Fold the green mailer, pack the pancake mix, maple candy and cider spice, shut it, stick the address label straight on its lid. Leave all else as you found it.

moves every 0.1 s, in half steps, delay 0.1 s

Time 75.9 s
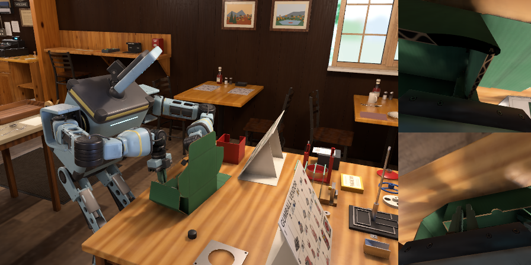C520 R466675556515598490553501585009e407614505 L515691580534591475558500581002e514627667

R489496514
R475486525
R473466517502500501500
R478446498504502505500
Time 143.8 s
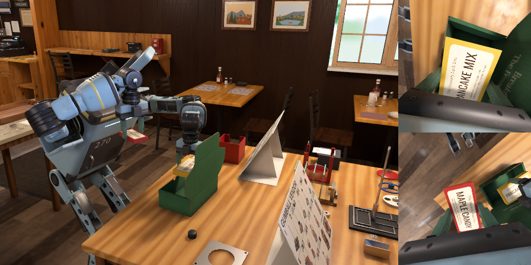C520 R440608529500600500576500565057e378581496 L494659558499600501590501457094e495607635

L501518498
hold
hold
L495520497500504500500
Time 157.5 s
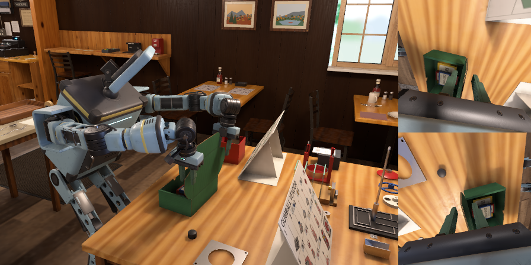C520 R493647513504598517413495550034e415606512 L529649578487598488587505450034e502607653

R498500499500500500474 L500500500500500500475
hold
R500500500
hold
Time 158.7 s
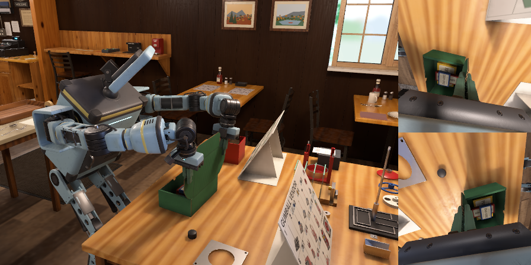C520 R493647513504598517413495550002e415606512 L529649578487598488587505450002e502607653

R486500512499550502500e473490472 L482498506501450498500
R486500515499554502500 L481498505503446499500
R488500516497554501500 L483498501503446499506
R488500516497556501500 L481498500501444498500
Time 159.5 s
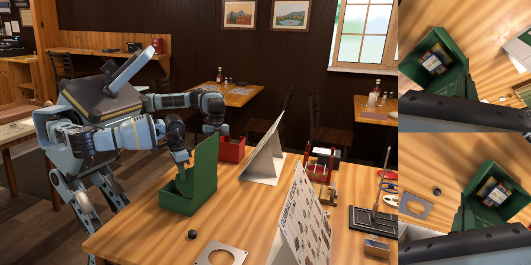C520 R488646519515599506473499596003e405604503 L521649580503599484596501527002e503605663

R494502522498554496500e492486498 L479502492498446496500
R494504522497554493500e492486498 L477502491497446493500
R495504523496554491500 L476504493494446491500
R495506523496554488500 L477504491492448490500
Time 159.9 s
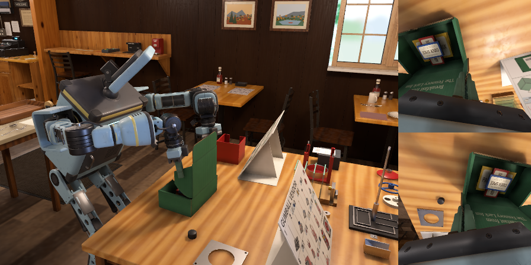C520 R486647524520598496515501599003e403601502 L516650578514598485578499563002e503603663

R495508523498552485500e500494500 L478506489487448490500e498490496
R493510524497550482500 L476508490485450486500
R489514522494544475500 L473514495481456481500
R485520521489536468500 L472520499476464474500
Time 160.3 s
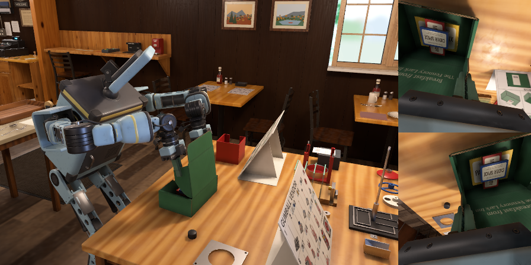C520 R485649529529594484551499586003e402600501 L511651577529594484548500588002e503602663

R479526520484524460500 L473526507474476466500
R474532519479512457500 L472534511473488460500
R473538517478504456500 L475540515475496457500
R475542515476502455500e495534490 L477544514474498454500e503534495
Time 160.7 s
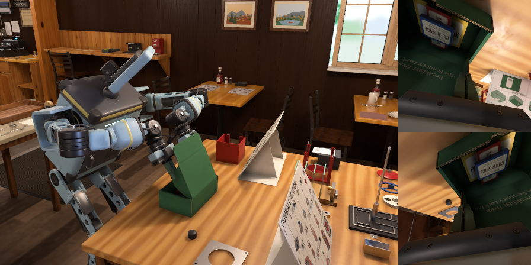C520 R480654533553577466562492578003e398602498 L505657579557577471536508593003e504604665

R477550512473498456500e504546498 L480554514476502455500e502544485
R479560508471492459500e509562501 L484564514480506453500e498556476
R484552507475490471523e508554502 L488558512488508462523
R492528502483492490500 L498534508501508479500
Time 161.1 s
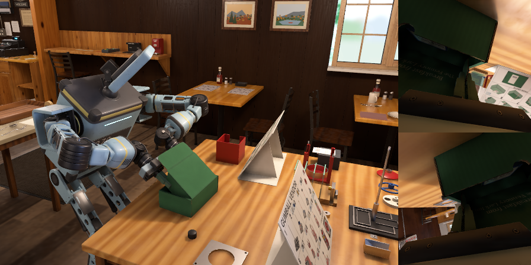C520 R475666535576548455555490583003e398613497 L500667581577547457543511590003e504613662

R497506498492494502500 L501510505507504492500
L501500503505502499500
hold
R501500498500500500500
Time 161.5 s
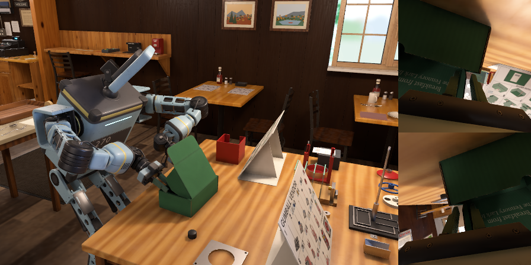C520 R474667535578544455552494585026e398615497 L500670582578543456547506588026e504616661

hold
L502500501
hold
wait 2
R480486506505496519500 L483486516514504516500
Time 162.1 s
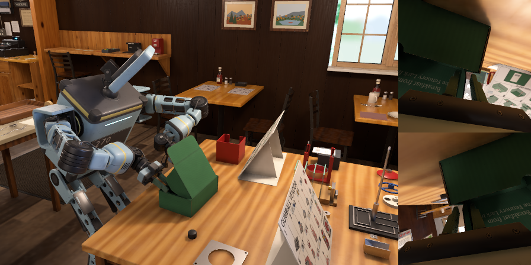C520 R474667535578544455552494585026e398615497 L501670582578544456547506588026e504616661

R458472507509494538500 L470470533528506531500
R449468488513494543500e448434478 L485468552531506538500e503440568
R453476462520496540500e426442471 L512476566528506538540e499446593
R463484449532500536500e449470483 L532474566528512536540e492452610
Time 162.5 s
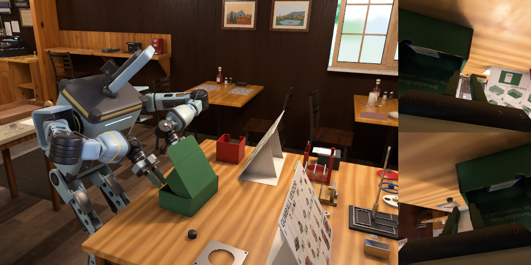C520 R467663535568562461550500586026e392606494 L497665589567563462549501587026e504608669

R472490450544502531530e408484470 L539466554530522532540e494472567
R483496462556502523500 L540458527530538523540e481454570
R495500474562506517500 L538454500530554516529e483450543
R501502487564508513500 L537446490529562510500e486460515
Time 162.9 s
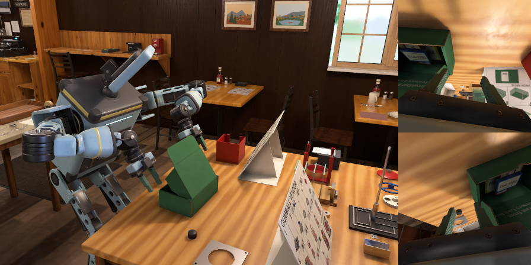C520 R461661525550586489553480583051e373602488 L506656600543585469567493574084e502598689

R507498492564510511500 L535442484529564510500
R508500495565510512500 L534444486530564509500
R510496495566510510500 L534446486530566509500
R512496496568510508500 L534446486530566509500
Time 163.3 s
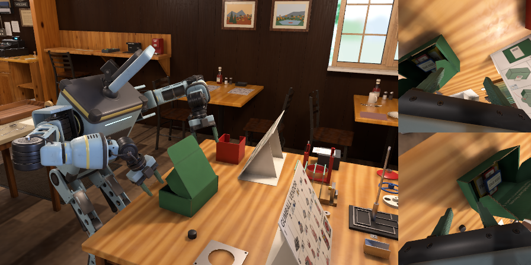C520 R462660523543586528561449561056e365608485 L514644596523593472594487533092e500591690

R514496497568510508500 L536444487530566509500
R514494497569510509500 L535442481529568506500e497474423
R514492497570512508500 L533442473529568506500e492472406
R513490494570512508500 L514448454526560507500e484472387
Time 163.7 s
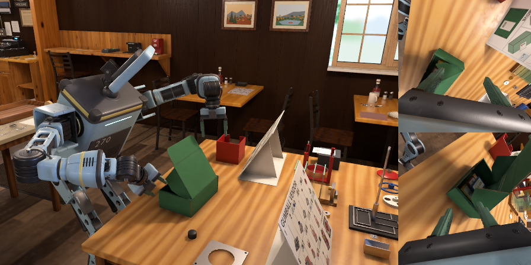C520 R465659522542564564568431525056e365618485 L522632593506599487598491481092e500587677

R514488492569510509500e513566510 L490460431522550506500e473474376
R516486493568510508500e514582516 L470474414515532502500e467482381
R516488493568510508538e514590523 L455490409507514500500e468494399
R524490507563510508500e517586529 L446502408e467500412
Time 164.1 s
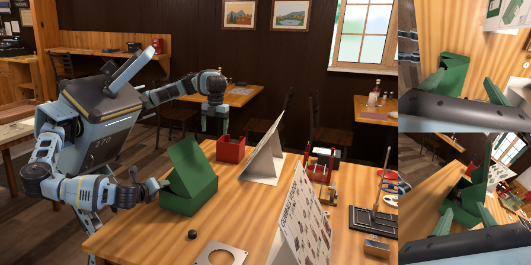C520 R468656520545532583572431488056e368632487 L520624579500600499588500452092e495582651

R532492529554508507500e521578531 L444506407e461502413
R528494531535506505500e518556525 L442504406e454506411
R514496516515502502500 L441504408500500500500e444512407
L454502432e453510431
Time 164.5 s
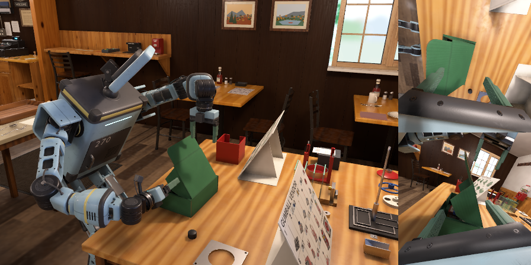C520 R474654524550500587573446459094e371648493 L507624557500600500587500451092e486583632

L481502470
hold
hold
hold
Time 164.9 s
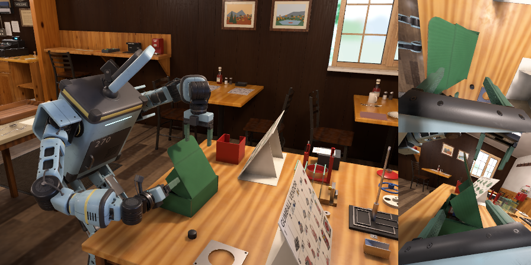C520 R474654524549500587573446459094e372649493 L503625551500600500587500451092e479584622

L498500499
hold
R497500501 L498500499
hold
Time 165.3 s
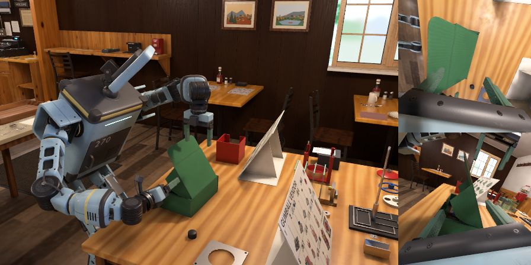C520 R474654524549500587573446459094e372648493 L502625551500600500587500451092e479584623

hold
hold
R515502525499500497494e508516510 L491506506
R527502552498500496500e518532520 L482514510
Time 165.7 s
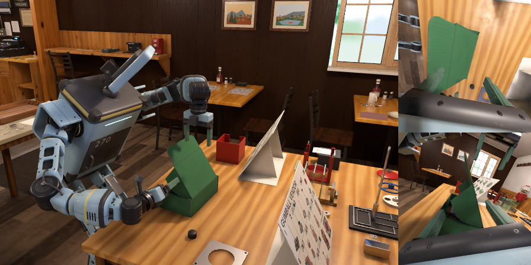C520 R474654524549500587573446459092e371648493 L502625550500600500587500451092e479584623

R531502564e523540528 L480516514
R529500555e523536528 L481512512
R518500532e515522518 L489508507
hold
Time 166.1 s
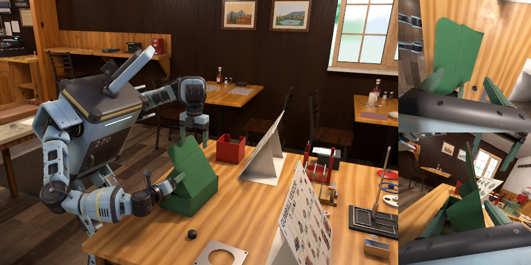C520 R480655537549500587572444459088e376656498 L498628553500600500587500450092e483584628

L500500500
R500502500500500500477
hold
hold
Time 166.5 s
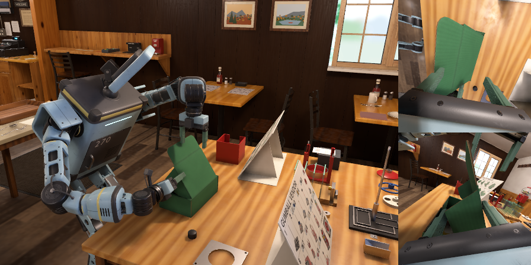C520 R480655537549500587572444459072e377657499 L498628553500600500587500451092e483584628

hold
R500500500500500500500
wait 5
L502500501
hold
hold
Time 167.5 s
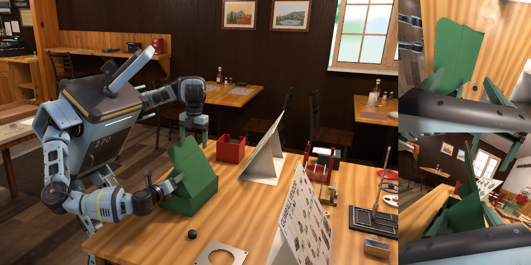C520 R481655537550500587572444459071e377657499 L498628553500600500587500451092e484584628

hold
L484514507
L470526515
L468534518500502500500
L473540517
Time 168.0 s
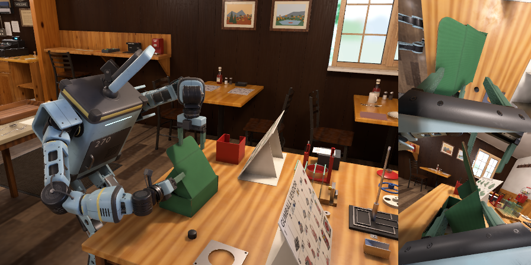C520 R480655537550500587572444459071e377657499 L495631555500600500587500451091e486584631

L479546511
L486550508500500500500e511512509
L496552502
L505552499
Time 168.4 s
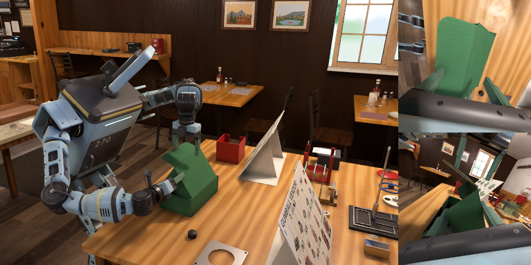C520 R480655537549500587571443459071e377657499 L490640557500600500587500450091e489586635

L514552492
L521550489500500500492
L524548487505500508500
L524542487510500515473
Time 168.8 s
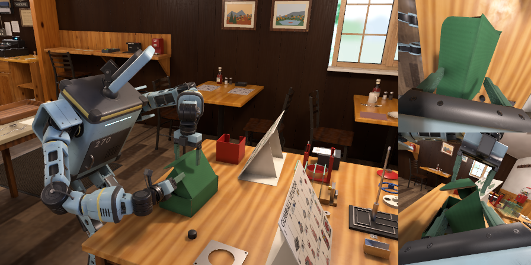C520 R481655537550500587572444459071e377657499 L492650556499600500587501450090e490592633

L514528492508500514500
L504514498503500507500
hold
hold
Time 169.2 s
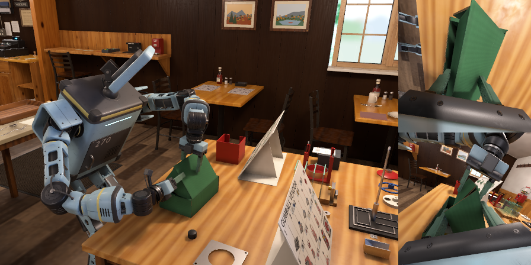C520 R481655536550500587572444458071e377657499 L494656555489599506586512450063e489598628

R499500502500498500515
hold
hold
hold
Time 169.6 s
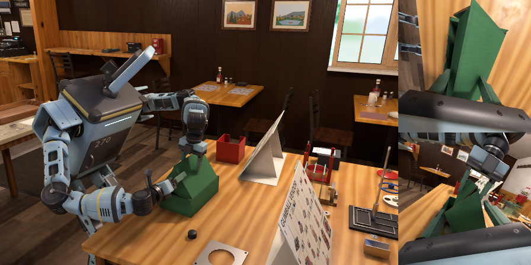C520 R480655537550500587572444459086e377657499 L494656555490599506586512450064e489598628

R497500493
R479500461e484504500
R462502428e471502494 L500504500500500500503
R460502424e472500492 L496510502502500504500
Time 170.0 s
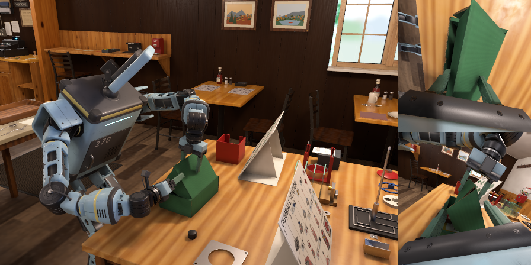C520 R477655531550500587572444459086e376657499 L494656555490599506586512450066e489598628

R465500439e482504496 L495518504504500505504
R471500445e485502498 L491526506502500501500
R473502448 L491530506495500492500
R484502469 L491536506492500486500e514496523
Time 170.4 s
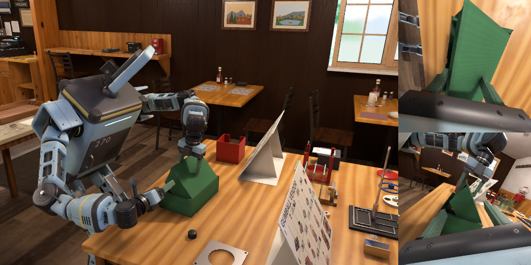C520 R469654518550500587572444459086e371658498 L492659556489599506586512450072e490600629

R495500490 L492538505491500480503e511490521
L492540505489500479500e510490522
L495538504487500478500
L498528503494500487500
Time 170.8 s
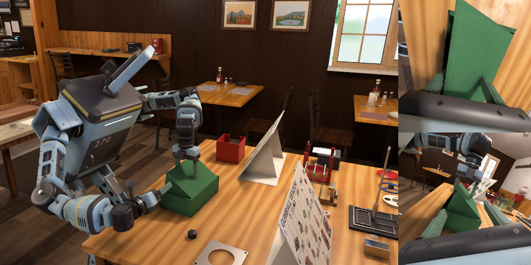C520 R468655515549500587572444459086e370657497 L490665557505600497586494450076e492597634

L502516501499500497500
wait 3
R503502499
R504502500
hold
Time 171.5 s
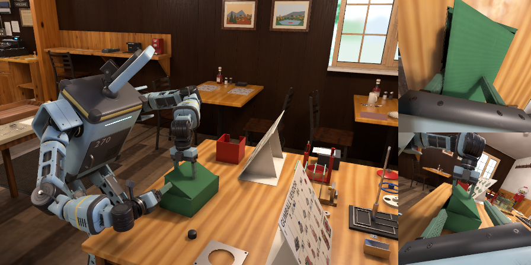C520 R468655515549500587572444459086e370657497 L490667558509599494586489450075e493596636

R503502499
hold
hold
R482482496486494496500 L498516503499500497510
R464466494470486491494 L492520505498500496524
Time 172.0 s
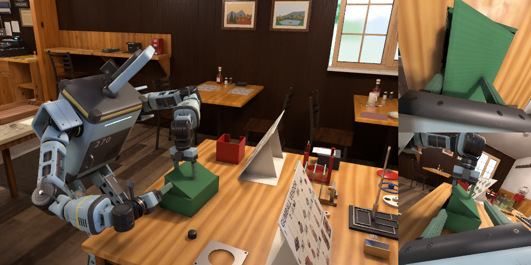C520 R468655515549500587572444459086e370657497 L490667558509599494586489450075e493596636

R465468500458480484500 L488520509502500504500
R474486508452476483500 L485516510508500514519
R479492508449474483500 L485516510510500518500
R479494508449474483500 L488516509510500518500
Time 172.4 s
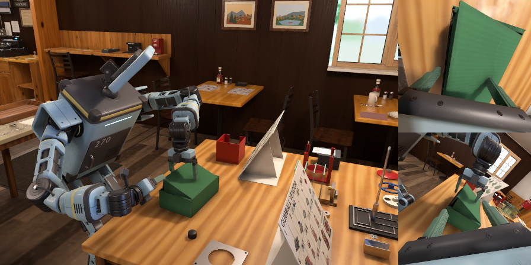C520 R461649516538521590569429487080e369650493 L487669559508600495586491450110e493597636

R480494509449474480500 L490514505511500516500
R480494509449474480500 L492512505510500515500
R482494506449476480500e503462488 L496514502505500510500
R482494506449476483500e500462488 L499516502
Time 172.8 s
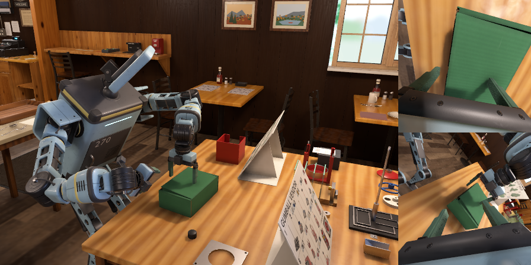C520 R457648518527551582557423529080e371642491 L485671560498600501587503450110e494601635

R484492504449474483500e501466491
R485494505450474482500
R486492503449476480500
R485492502448476482500
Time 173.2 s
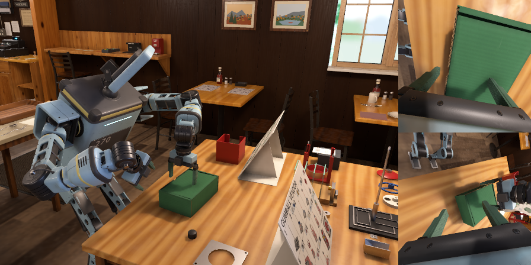C520 R453646519522576562539435566080e371635489 L485673560497600501586504450110e494602635

R487488502450474482500 L499508502
R487488502450474482500
R487490502449474483500
R490488501449476483500
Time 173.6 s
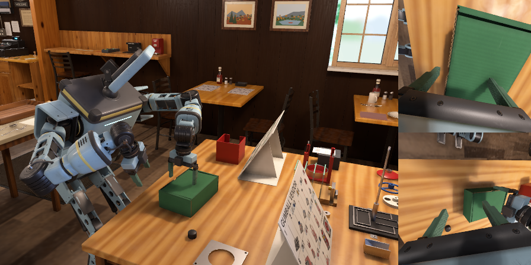C520 R450644519524591533516463591080e370630487 L485673560497600501587503450110e494602635

R490486501450476482500
R490486501452476483500
R495490501471484490500
hold
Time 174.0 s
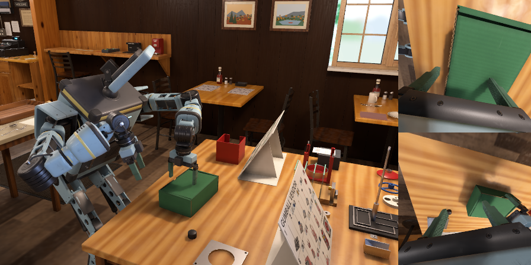C520 R448641520534594502496499600080e369626486 L485673560497600501587503450110e494602635

R501500498500500500500
hold
R499494502500502500520 L499504502
R499460509496514495500e516472500 L499480502
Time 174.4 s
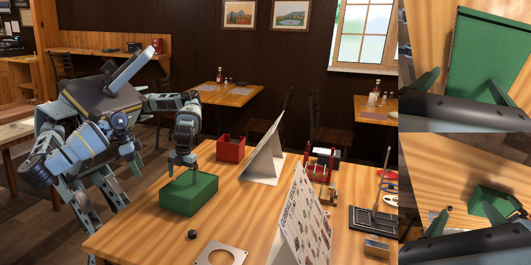C520 R447640520535594499494503600080e369625486 L485673560497600501587503450110e494602635

R501420517492528490500e522432499 L499450502e496474500
R500402523488534488500e521400504 L499422502499498497500e492452509
R498400522488534488500e515388509 L499410506495496492490e495444520
R497402520490532489500e513388517 L503416523491484492500e503444544
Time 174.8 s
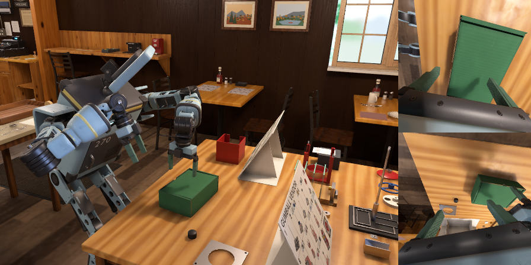C520 R447624524540590485515509598100e373612487 L485661560498600501587502451110e493596636

R499406518490530489500e509392524 L510422541485468491500
R499442513494520491500e503432518 L513430555482458491500
R500480507 L514438562481454493500
L515444560481454493500
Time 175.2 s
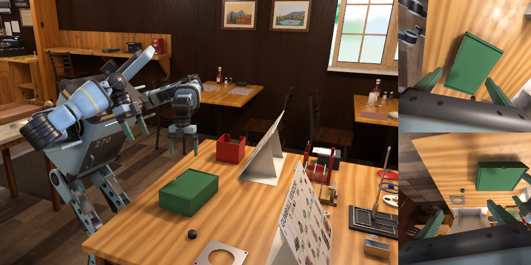C520 R447608527542586473533513593100e375592491 L487644570506599490596492474100e495584649

L515446560479452492500
L515444563479452492500e506490586
R500500500 L514444565481452493500e510510579
L516446566481452493500e509518573
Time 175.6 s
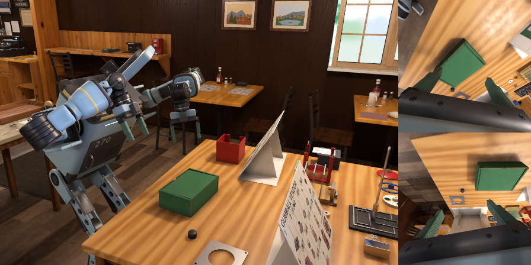C520 R447608527543586473533513594100e375591491 L490632584517596478598485511100e496578669

L517446564482452491500e504516566
L516444566481452493500e500516561
L516442566481452493500e494506560
L518444567481452493500e492504556
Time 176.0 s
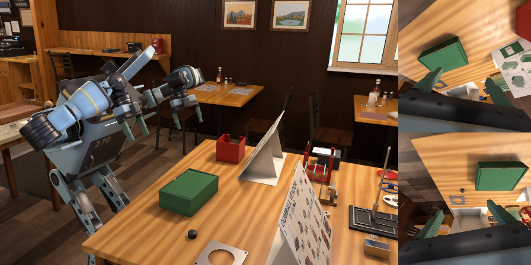C520 R447608527543586473533513594100e375592491 L494620598531591473586484548100e497582684

L514448562482456491500e493504547
L509468538489474495500e496506526
L504488512e498500508
L500500500502498501500
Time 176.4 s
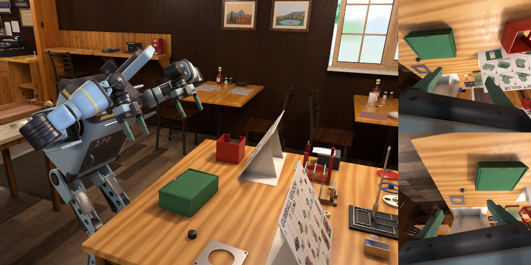C520 R447608527543586473533513594100e375591491 L497611608542586472571488569100e496583694

hold
hold
hold
hold
hold
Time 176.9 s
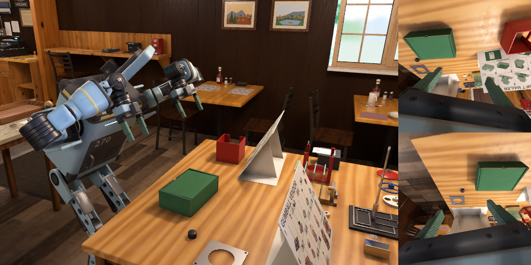C520 R447608527543586473533513594100e375591491 L496611608542587473571487570100e495582694

R499498502
hold
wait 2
B499501498
B498502491
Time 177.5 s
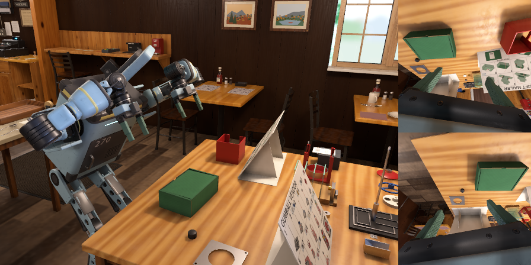C520 R447608527543586473533513594100e375591491 L496611608542587473571487570100e495582694

R500500500 B496504481
L500500500 B493506471
B491508461
B489509452
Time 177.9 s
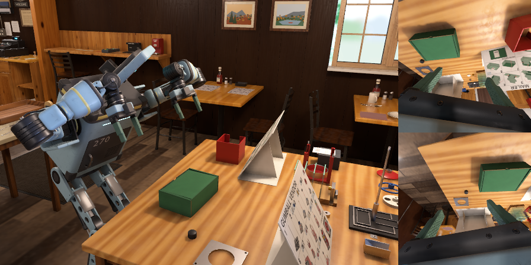C520 R439608525541586470539513591100e367591493 L494611602540587471575487565100e498582690

B487511445
B486513438
B485515432
B484516427
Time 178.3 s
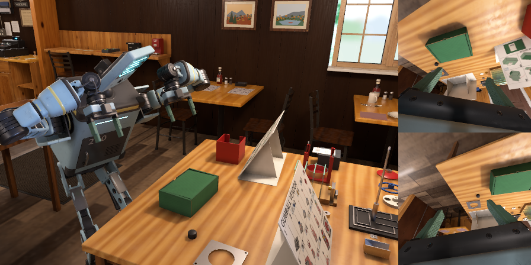C520 R421608522536586465552513584100e343591502 L487611591536587465584487553100e504582675

B483516423
B482516421
B482517420
B482517420
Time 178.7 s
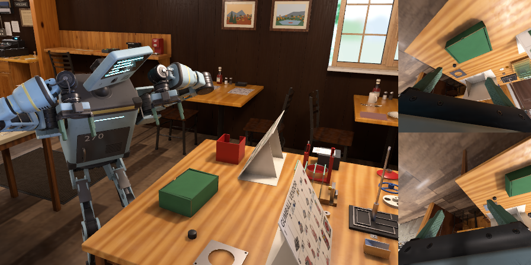C520 R389608524526586457572513568100e312591522 L470611574525587457595487529100e509582654

B483517421
B483516424
B484515428
B485514433
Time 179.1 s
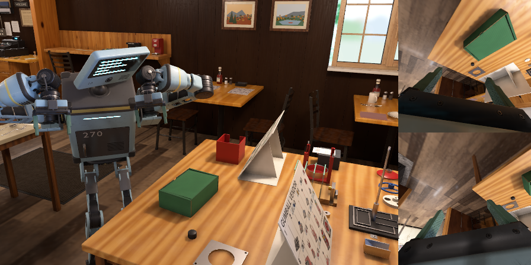C520 R361608534515586452586513549100e286591550 L452611563514587452599487506100e508582631

R500500500 B487513439
B488511446
B490509454
B491507463
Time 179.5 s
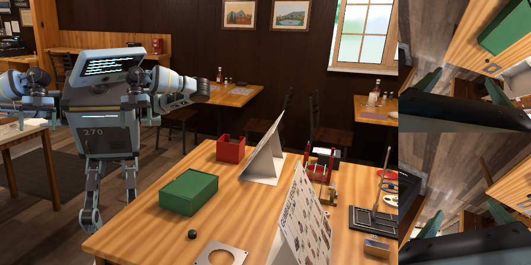C520 R343608545506586450593513533100e270591575 L437611557506587451599487489100e504582613

B493506473
B496504483
B498502493
B497500497
